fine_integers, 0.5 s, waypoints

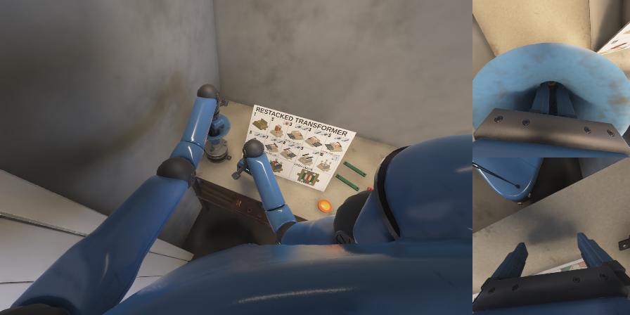R 438 -191 43, 0 0 -100, 80 60 0, 94. L 639 -84 156, 0 0 -100, -90 -43 0, 14. Base. Head -17 57. Camera 97 -21 798, 52 -16 -84, -30 -96 0
43802,-19148,4346,-14033,-28087,-38,9400,63875,-8383,15572,-26522,16807,46,1400,0,0,0,-3007,9989

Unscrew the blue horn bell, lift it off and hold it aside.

43794,-19124,4350,-14034,-28088,-33,9400,63798,-8305,15573,-27381,15369,97,699,-9,9,4,-3000,9988
